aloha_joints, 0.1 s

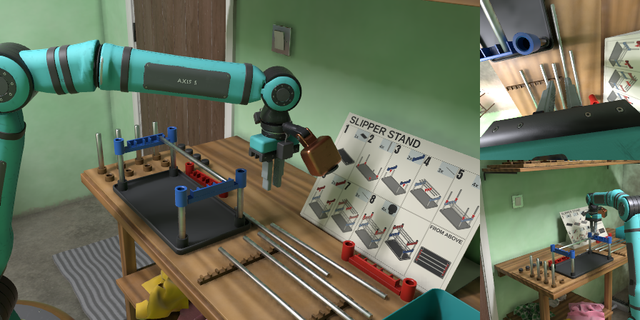R joints 8 11 87 0 83 59, 758 -104 161, -2 0 -100, 92 38 -2, 20. Base. Camera 428 -1048 671, 23 88 -41, 97 -25 2
[0.146, 0.188, 1.515, -0.006, 1.454, 1.033, 0.18, 0.000, 0.000, 0.000]

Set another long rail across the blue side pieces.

[0.160, 0.218, 1.549, -0.002, 1.379, 1.028, 0.18, 0.000, 0.000, 0.000]
